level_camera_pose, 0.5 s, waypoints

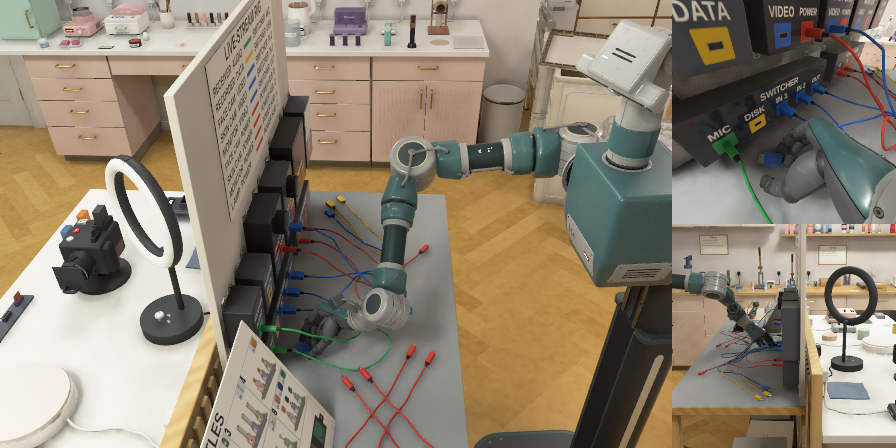R -86 954 891, -56 80 -22, -37 -1 93, 31, tips 26 13 124, 22 69 127, 5 49 119, -10 40 66, -21 39 60. Base. Camera 972, -2 58 81, 100 3 0
R478739473444580478463499593031t500500500i500500500m500500500r500500500l500500500 B500500500

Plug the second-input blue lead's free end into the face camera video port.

R476736476454585473449499586031t500499500r500500499
